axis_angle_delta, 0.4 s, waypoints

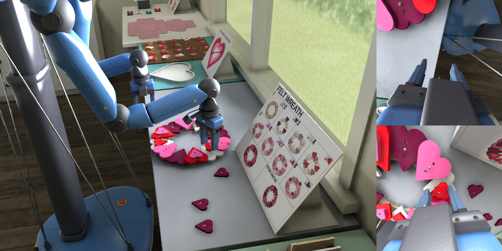R 507 -143 53, 0 0 -100, 60 -80 0, 45. L 260 139 68, 0 0 -100, -99 -11 0, 61. Base. Camera 392 -1194 795, 3 85 -53, 100 -7 -4

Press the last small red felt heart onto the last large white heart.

right position: 0.2 -0.2 -1.3; rotation: 0.23 -0.21 -0.95 0.2; gripper: 4.4
left position: 0.0 0.0 0.0; rotation: 0.09 0.64 -0.76 0.1
base: 0.0 0.0 0.0
